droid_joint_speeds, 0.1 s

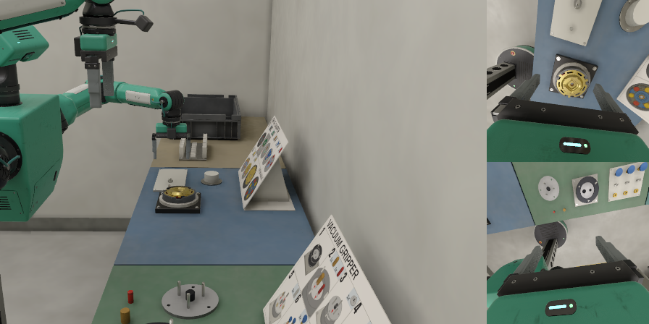R joints 4 138 26 99 -36 104 -154, 392 -367 549, 0 0 -100, 0 -100 0, 110. L joints 111 80 -108 119 -85 91 -46, 459 428 175, -1 -1 -100, 100 9 -1, 110. Torso joints 640. Base. Camera 614 -1372 743, 6 95 -31, 100 -5 3

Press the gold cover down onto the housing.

[0.01, 0.00, 0.00, 0.01, 0.01, 0.00, 0.01, 0.00, 0.00, 0.01, 0.00, 0.01, 0.00, 0.00, -0.01, 0.00, 0.000, 0.000, 0.000, 0.00]
